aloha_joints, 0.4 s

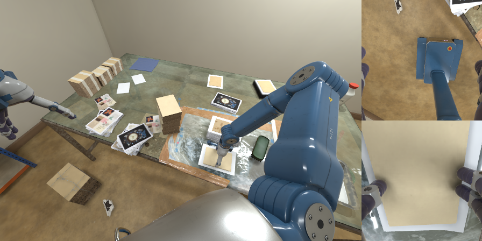R joints 123 55 120 -112 -27 106, 356 -379 23, 1 0 -100, 74 -68 0, 84, tips 0 -52 145, 12 49 146, -12 50 146. L joints 160 0 89 0 -70 90, 547 225 446, 0 0 -100, 0 -100 0, 126, tips 0 75 145, 12 -74 147, -12 -74 147. Torso joints 771. Camera 149 -33 767, 56 -28 -78, -43 -90 1
[2.788, 0.000, 1.547, 0.000, -1.225, 1.571, 1.00, 0.000, 0.075, 0.145, 0.012, -0.074, 0.147, -0.012, -0.074, 0.147, 2.147, 0.962, 2.099, -1.949, -0.479, 1.851, 0.67, 0.000, -0.052, 0.145, 0.012, 0.049, 0.146, -0.012, 0.050, 0.146, 0.771]

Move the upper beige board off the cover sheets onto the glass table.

[2.787, -0.001, 1.546, 0.001, -1.225, 1.571, 1.00, 0.000, 0.075, 0.145, 0.012, -0.074, 0.147, -0.012, -0.074, 0.147, 2.233, 1.036, 2.134, -1.886, -0.577, 1.750, 0.55, 0.000, -0.026, 0.143, 0.012, 0.029, 0.145, -0.012, 0.029, 0.145, 0.771]
